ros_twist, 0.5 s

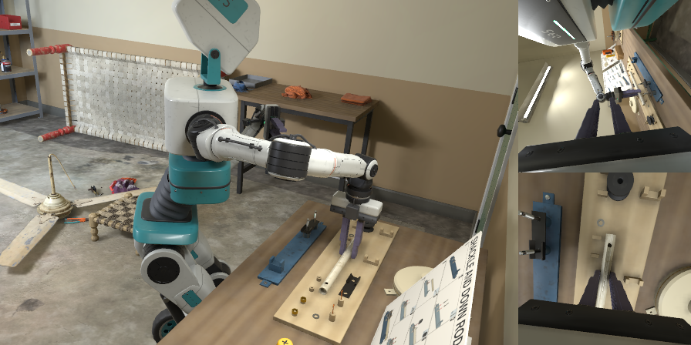R 444 -351 27, 0 0 -100, 79 -61 0, 23. L 318 38 245, 5 -100 0, 0 0 -100, 24. Base. Camera -31 -1369 701, 18 91 -38, 98 -17 6

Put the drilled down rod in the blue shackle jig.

right_twist: {linear: {x: -0.002, y: 0.002, z: 0.044}, angular: {x: 0.00, y: 0.00, z: 0.00}}
right_gripper: {position: 0.002}
left_twist: {linear: {x: 0.000, y: 0.000, z: 0.000}, angular: {x: 0.00, y: 0.00, z: 0.00}}
left_gripper: {position: 0.024}
cmd_vel: {linear: {x: 0.000, y: 0.000}, angular: {z: 0.000}}
